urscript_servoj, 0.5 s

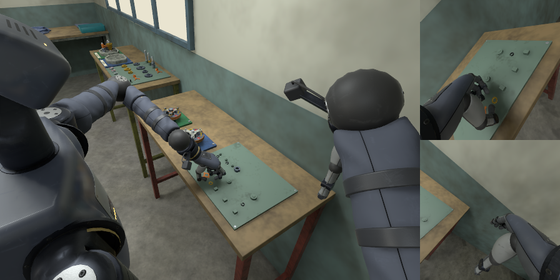R joints 100 60 -63 111 -101 98 -133, 505 -275 356, 0 0 -100, 100 0 0, 96, tips 15 -12 123, 21 106 124, 4 106 125, -13 107 122, -28 104 102. L joints 84 50 -111 121 37 -50 67, 480 132 13, 0 0 -100, -90 44 0, 15, tips 17 -26 106, 17 -68 107, 6 -44 74, -10 -40 66, -21 -39 60. Torso joints 703. Base. Camera 131 -389 672, 45 67 -60, 83 -56 0
servoj([1.7433, 1.0469, -1.0925, 1.9389, -1.7622, 1.7111, -2.3224]) # right
rq_move(0) # right
set_thumb([0.015, -0.012, 0.123]) # right
set_index([0.021, 0.106, 0.124]) # right
set_middle([0.004, 0.106, 0.125]) # right
set_ring([-0.013, 0.107, 0.122]) # right
set_little([-0.028, 0.104, 0.102]) # right
servoj([1.4699, 0.8696, -1.9313, 2.1049, 0.6518, -0.8751, 1.1634]) # left
rq_move(215) # left
set_thumb([0.017, -0.026, 0.106]) # left
set_index([0.017, -0.068, 0.107]) # left
set_middle([0.006, -0.044, 0.074]) # left
set_ring([-0.010, -0.040, 0.066]) # left
set_little([-0.021, -0.039, 0.060]) # left
set_torso([0.703])
set_base([0.000, 0.000, 0.0000])

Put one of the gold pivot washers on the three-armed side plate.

servoj([1.7444, 1.0468, -1.0917, 1.9363, -1.7614, 1.7114, -2.3242]) # right
servoj([1.4241, 0.8504, -1.9296, 2.0738, 0.6035, -0.8620, 1.1826]) # left
rq_move(214) # left
set_thumb([0.017, -0.025, 0.106]) # left
set_middle([0.006, -0.044, 0.075]) # left
set_base([0.000, 0.000, 0.0001])
